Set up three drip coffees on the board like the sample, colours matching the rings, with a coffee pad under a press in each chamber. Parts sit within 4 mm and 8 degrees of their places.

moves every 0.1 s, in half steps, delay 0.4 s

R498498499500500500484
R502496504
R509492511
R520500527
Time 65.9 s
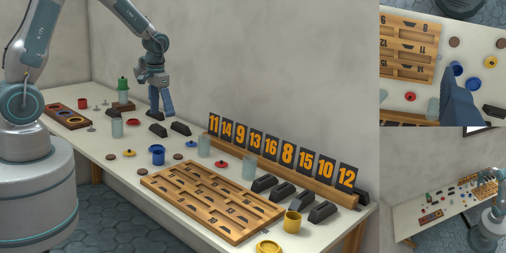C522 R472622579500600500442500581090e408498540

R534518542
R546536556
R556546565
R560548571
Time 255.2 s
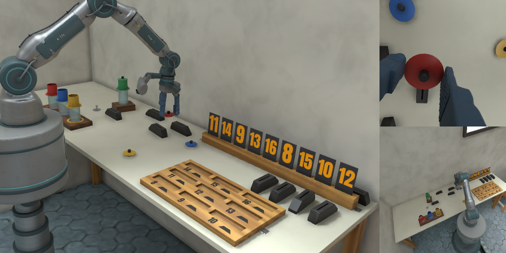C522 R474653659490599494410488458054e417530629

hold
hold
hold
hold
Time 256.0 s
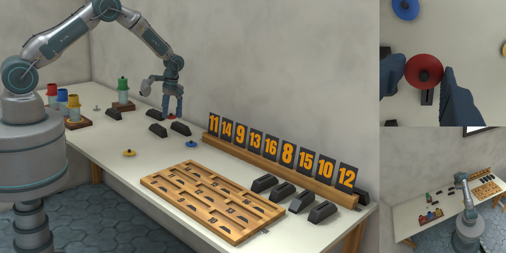C522 R477656660487599494410486458054e418533630

R453480523
R434484532
R416486544
R402486549
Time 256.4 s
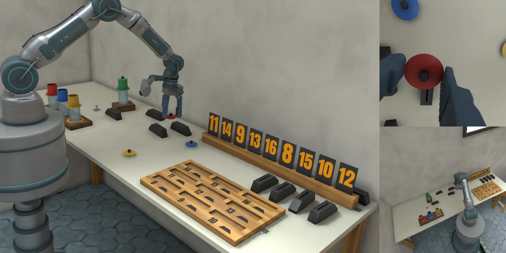C522 R476656660487599494410486458054e417532630

R398486550
R400486550
R399486552
R399486552
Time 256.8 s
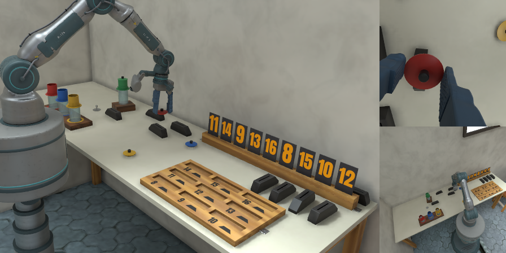C522 R463653667488599494410487458054e410525633

R400486550
R402486551
R400486550
R400486550
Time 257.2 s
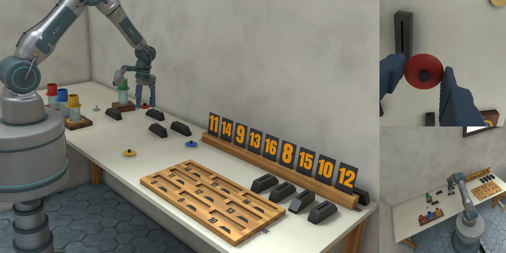C522 R442650678488599494410487458054e398519639

R400486550
R402486549
R402486549
R401486548
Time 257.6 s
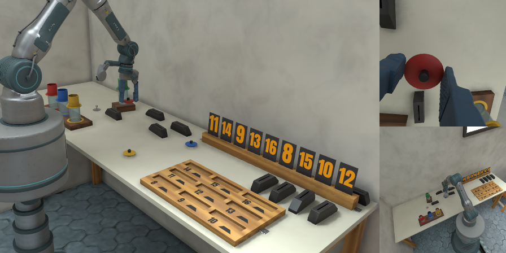C522 R421648690488599494410487458054e386514643

R400486550
R400484550
R402484551
R402484549
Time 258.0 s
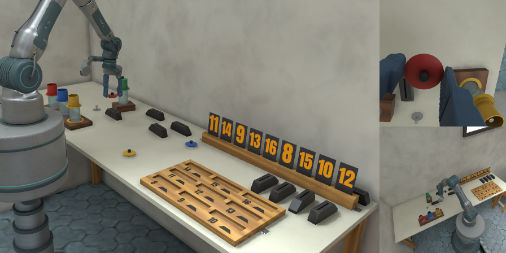C522 R400645701489599493410487458054e375512648

R402486549
R401486548
R401486549
R401486549501500503500
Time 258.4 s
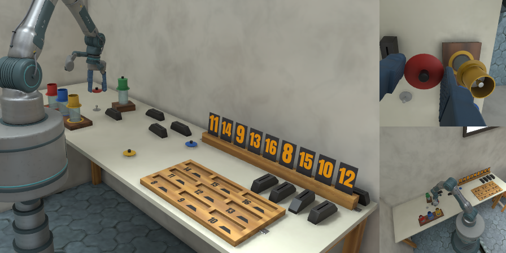C522 R378643712489599493410487458054e364512652

R402486551
R402486549
R401486549
R401484549
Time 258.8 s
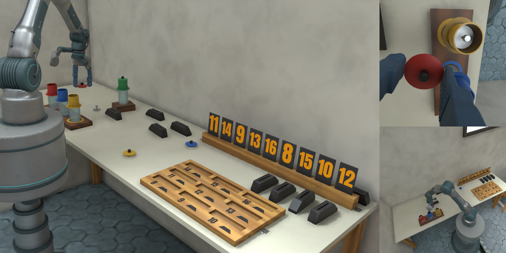C522 R357640723489599493410487458054e354513656

R401486549
R405492548
R417506541
R436518531
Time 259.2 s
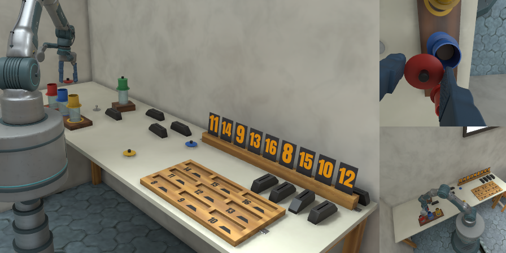C522 R336638734488599493410486458054e344517662

R464526517
R485524504
R497514497
hold
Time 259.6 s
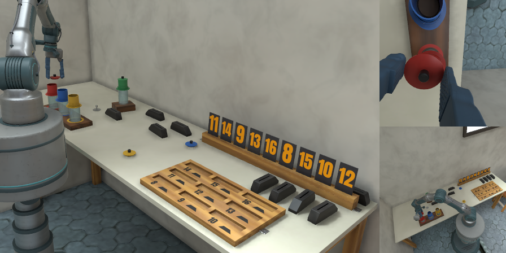C522 R316637745488599493410486458054e334524668

R501498498502500501500
hold
R501498498
R502504496
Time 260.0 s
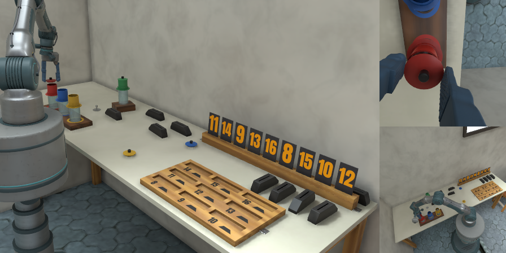C522 R311642747488599493410486458054e332528671

R503512497
R503516497
R501514498
R499510497
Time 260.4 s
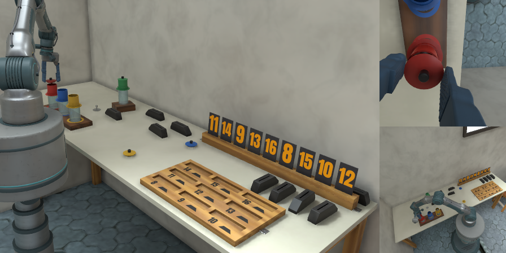C522 R311643747487599494410486458054e332528671

R501504498
R501500498
hold
hold
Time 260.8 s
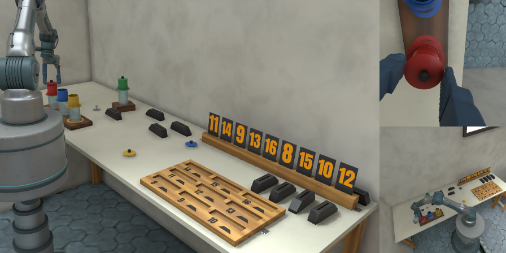C522 R312646747487599494410486458054e332530672

hold
hold
R500496496
R501496494
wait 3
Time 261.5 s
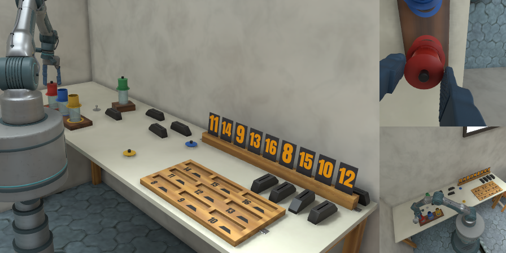C522 R312647748487599494410486458054e332530673

R501498498500500500512
hold
R500496496
hold
hold
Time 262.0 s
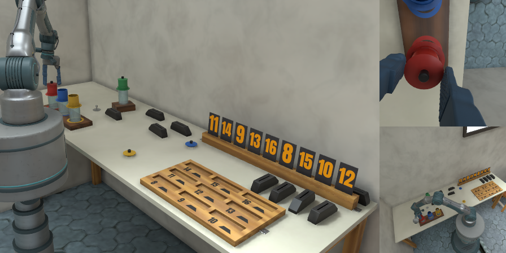C522 R312647747487599494410486458054e332530672

hold
R497474497500500500462
R497450497
R515436500501500498500
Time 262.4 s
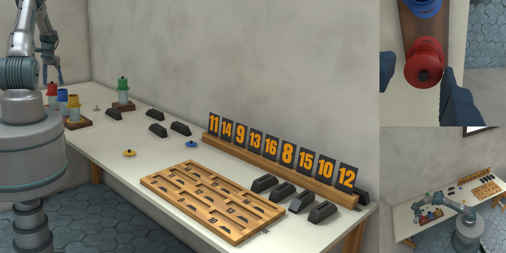C522 R312647747487599494410486458066e332530672

R540442504502502496500
R567468511
R587498515502502496500
R597520517502504496500
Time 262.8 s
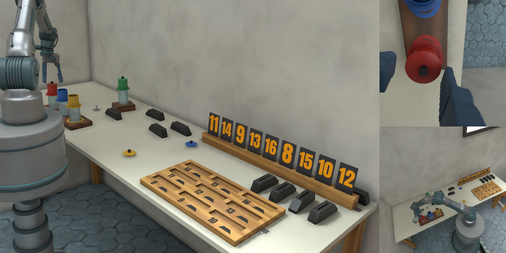C522 R312642747487599494410486458060e332528671

R595528516502504494500
R593532515502502494500
R593532516502502494500
R593536516502504494500
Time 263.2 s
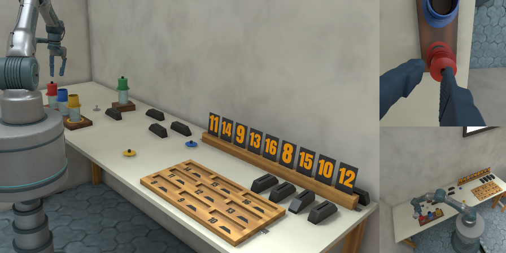C522 R325636750489599495410488459028e338525669

R588542516502504494500
R585548514502502494500
R578556514502502494500
R567568511504504495500
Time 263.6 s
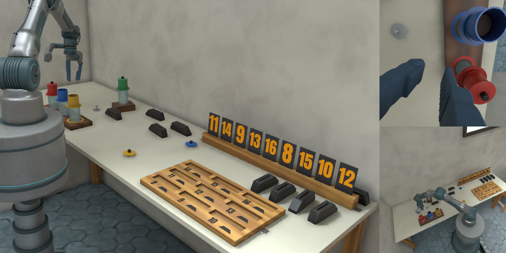C522 R345643754492600496408491461028e347530673

R555576509504504495500
R536574505502502494500
R521564501502502494500
R507548498504502495500
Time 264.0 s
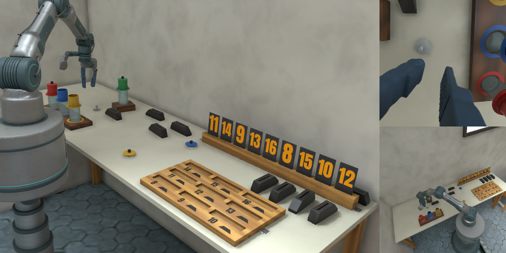C522 R364654758495600497407495463028e355539679

R503530497
R499512497
R499502497
hold
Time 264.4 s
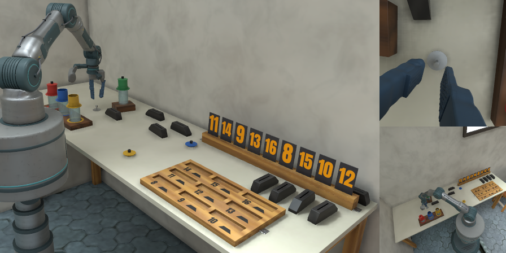C522 R372668759498600498407498465028e360549684

hold
R500504500
R499514502
R500526500
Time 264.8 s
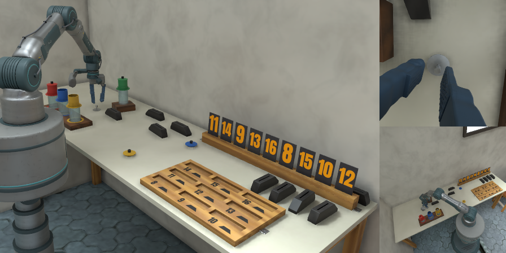C522 R373674759500600500406500465028e360551685

R499532497
R499530497501502498500
R499520497
R499510497500500500500
hold
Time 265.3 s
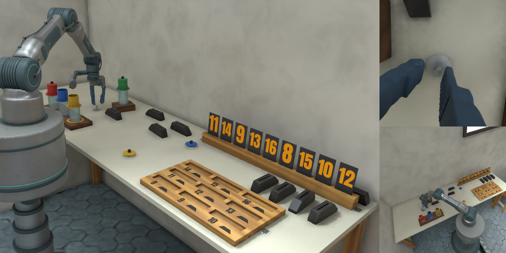C522 R373678760500600500406500465028e360554686

hold
hold
R499496497500500500481
hold
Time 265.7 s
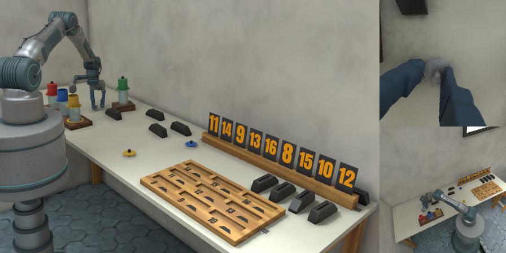C522 R372683760500600500406500466028e360557687

hold
hold
hold
R500496496500500500497
hold
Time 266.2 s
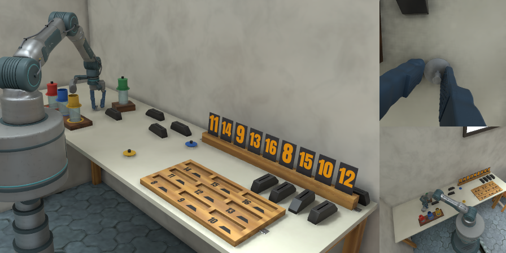C522 R373683760500600500406500466027e360558687

hold
hold
hold
R501486498
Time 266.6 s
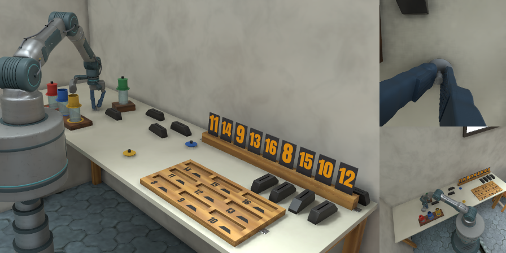C522 R373683760500600500406500466011e360558687

R501472498
R499452497
R496436494
R490416488
R481404478
R469400469
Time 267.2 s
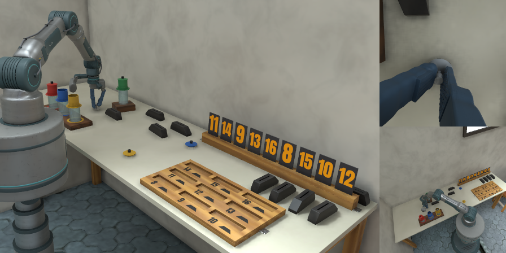C522 R373681760500600500406500466011e360556687

R460408459500500500500
R447420446
R438432438
R434444432
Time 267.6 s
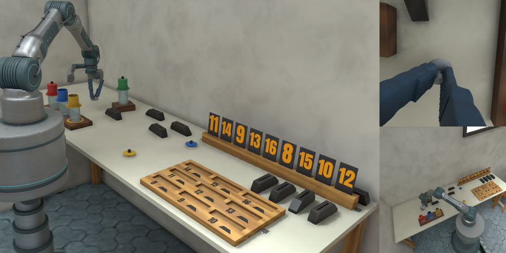C522 R370665758500600500406500466011e358544681

R430452431
R429454428
R430458429
R438476436
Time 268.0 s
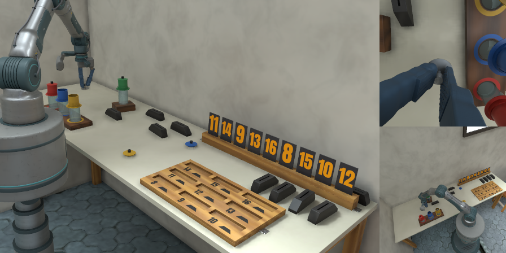C522 R360648748500600500406500466011e352527670

R449496449
R469514469
R486520486
R496516494
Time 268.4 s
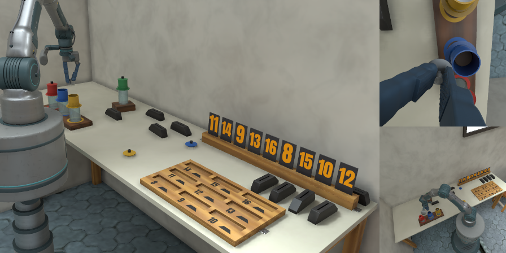C522 R345638733501600501406501466011e344514658

hold
hold
hold
R500506500
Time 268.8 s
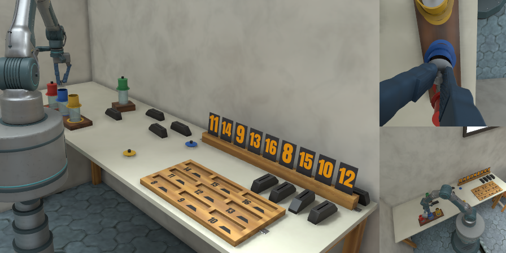C522 R338640726500600500406500466011e341512655

R500516500
R500518500
R499516497
R499512497
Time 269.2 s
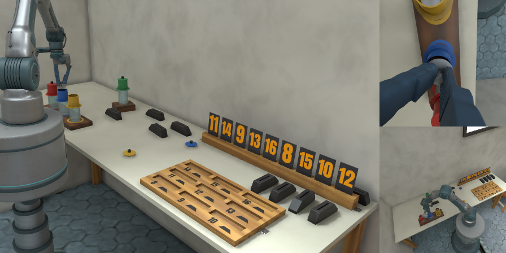C522 R338641726500600500406500466011e341512656

R499508497
R501504498
R501502498
R500500496
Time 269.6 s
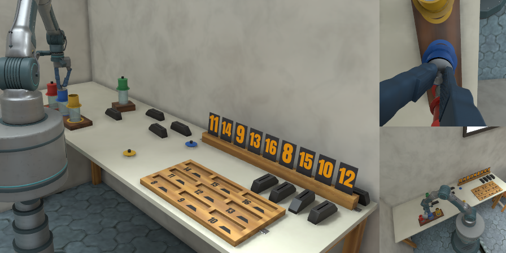C522 R338645727500600500406500466011e341514658

hold
hold
hold
R501498498500500500505
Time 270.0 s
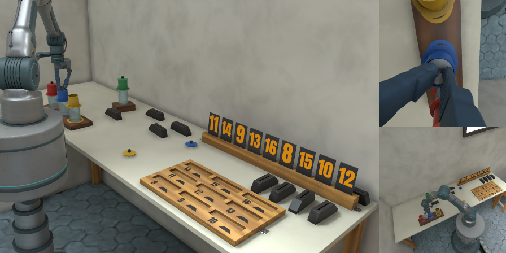C522 R338647727500600500406500466011e341515659

hold
hold
R499496497
hold
hold
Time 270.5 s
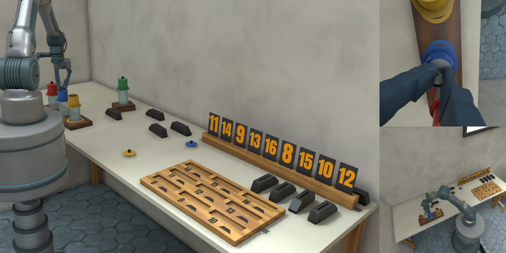C522 R338647727500600500406500466011e341515659

hold
R499484497500500500540
R500468496500500500540
R503450491502500501540
R513440483502500501540
R534442461499500502531
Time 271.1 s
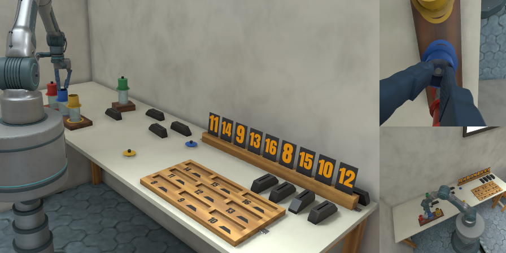C522 R338647727500600500406500466016e341515659

R553454439
R567480423499500504500
R571504418
R570522419497500501500
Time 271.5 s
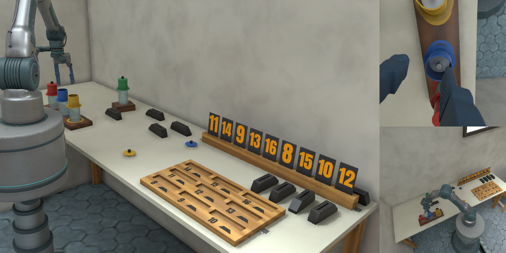C522 R339638725500600500406500466057e342510653

R567528420497500501500
R567532420
R570532419497500501500
R569530421
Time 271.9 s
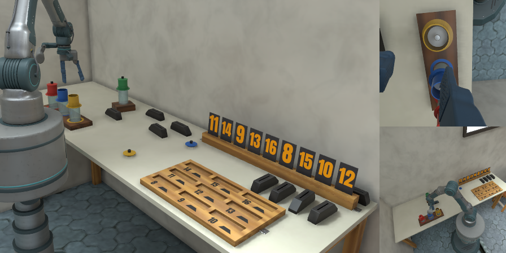C522 R352633711497600500406497466068e348503642

R569532421
R567532420497500501500
R570532419
R569532419
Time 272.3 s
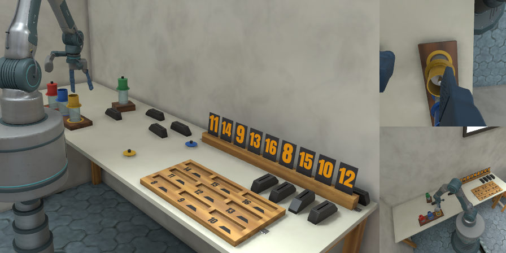C522 R366640694495600499406495466068e355501637

R569532420500500500500
R569532420499500502500
R570532421497500501500
R570532421
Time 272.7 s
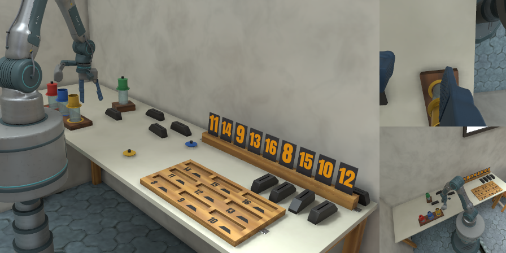C522 R381647677493600498406493465068e364501635

R570532421498500499500
R570534421497500501500
R570534421
R570532420497500501500
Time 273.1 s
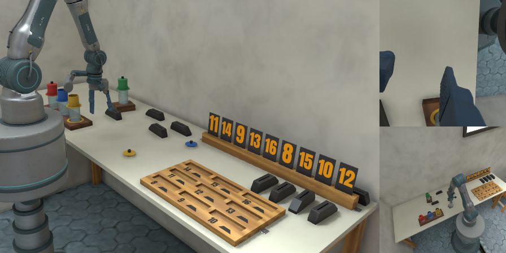C522 R394654663491600498407491465068e376504632

R570532420
R569534422496500499500
R568534424496500501500
R560530434
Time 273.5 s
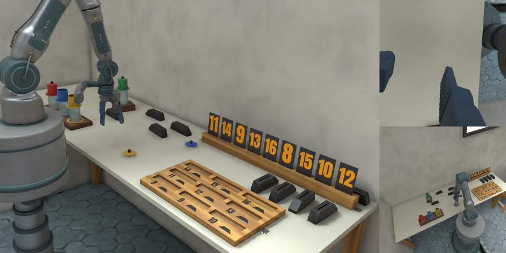C522 R410662644490599498407489465068e391508627

R550526445
R531524464498500499500
R516522482
R504512493498500499500
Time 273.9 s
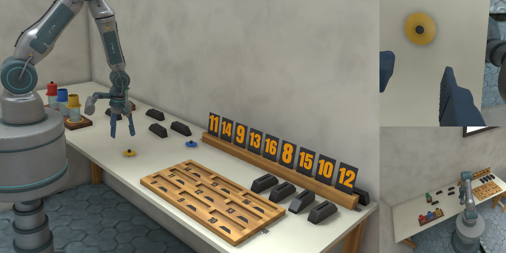C522 R425669628488599497407487466068e405515619

hold
hold
R499498502
R499500502
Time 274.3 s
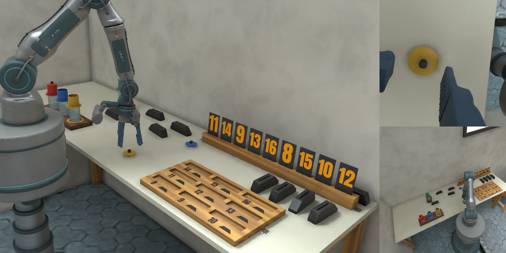C522 R432675619487599496407486466068e413520614

R499506504
R497514503
R497524503
R497528501
